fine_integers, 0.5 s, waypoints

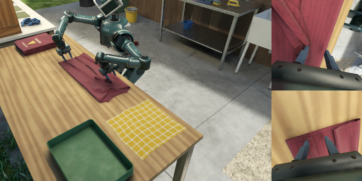R 447 -74 32, -23 -7 -97, -95 -22 24, 49. L 212 361 40, -36 -9 -93, -90 -21 38, 50. Base. Camera 618 1587 926, -35 -70 -62, -90 44 0
44689,-7439,3201,22948,-18281,-2114,4925,21160,36120,4040,22090,-17526,-3393,4964,0,0,0

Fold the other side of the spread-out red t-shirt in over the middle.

41462,-7985,3132,22954,-18275,-2134,4924,18098,35029,4174,22080,-17527,-3391,4964,1,2,1
